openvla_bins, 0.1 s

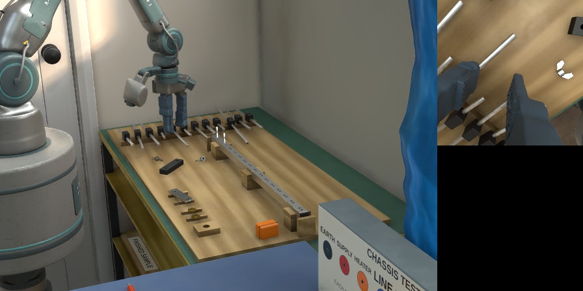R -137 -50 2052, 3 95 30, -62 25 -74, 37. Base. Camera 707, -5 -94 -33

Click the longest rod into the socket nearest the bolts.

128 122 139 124 98 117 105 128 128 128
